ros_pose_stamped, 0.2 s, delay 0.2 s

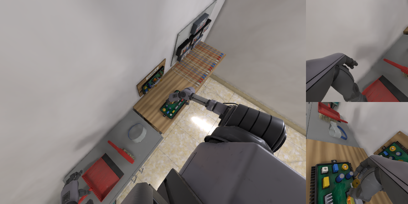R 292 -412 908, 0 -1 -100, 73 68 -1, 34, tips 15 22 125, 23 71 125, 5 71 125, -11 40 66, -27 37 60. L 345 373 1114, 6 7 -100, -98 17 -4, 96, tips 15 12 123, 26 -105 124, 5 -106 125, -16 -106 122, -40 -102 103. Base. Camera 197 -42 1805, 24 -27 -93, -75 -66 0
right_pose: {position: {x: 0.2917, y: -0.4121, z: 0.9076}, orientation: {x: 0.400, y: 0.917, z: -0.004, w: 0.000}}
right_gripper: {position: 0.0341}
right_thumb: {thumb_x: 0.0151, thumb_y: 0.0221, thumb_z: 0.1245}
right_index: {index_x: 0.0227, index_y: 0.0713, index_z: 0.1253}
right_middle: {middle_x: 0.0050, middle_y: 0.0711, middle_z: 0.1252}
right_ring: {ring_x: -0.0113, ring_y: 0.0402, ring_z: 0.0657}
right_little: {little_x: -0.0270, little_y: 0.0374, little_z: 0.0598}
left_pose: {position: {x: 0.3446, y: 0.3725, z: 1.1144}, orientation: {x: -0.645, y: 0.763, z: 0.008, w: 0.044}}
left_gripper: {position: 0.0960}
left_thumb: {thumb_x: 0.0150, thumb_y: 0.0120, thumb_z: 0.1231}
left_index: {index_x: 0.0259, index_y: -0.1054, index_z: 0.1244}
left_middle: {middle_x: 0.0050, middle_y: -0.1062, middle_z: 0.1253}
left_ring: {ring_x: -0.0161, ring_y: -0.1064, ring_z: 0.1217}
left_little: {little_x: -0.0397, little_y: -0.1020, little_z: 0.1032}
base: {forward: 0.0000, left: 0.0000, turn_left: 0.000}

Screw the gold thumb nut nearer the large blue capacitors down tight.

right_pose: {position: {x: 0.2920, y: -0.4112, z: 0.8989}, orientation: {x: 0.128, y: 0.992, z: 0.001, w: -0.004}}
right_gripper: {position: 0.0339}
right_thumb: {thumb_x: 0.0150, thumb_y: 0.0223, thumb_z: 0.1245}
right_index: {index_x: 0.0228, index_y: 0.0718, index_z: 0.1257}
right_middle: {middle_x: 0.0050, middle_y: 0.0716, middle_z: 0.1258}
right_ring: {ring_x: -0.0116, ring_y: 0.0399, ring_z: 0.0658}
right_little: {little_x: -0.0272, little_y: 0.0376, little_z: 0.0593}
left_pose: {position: {x: 0.3447, y: 0.3727, z: 1.1145}, orientation: {x: -0.645, y: 0.763, z: 0.008, w: 0.044}}
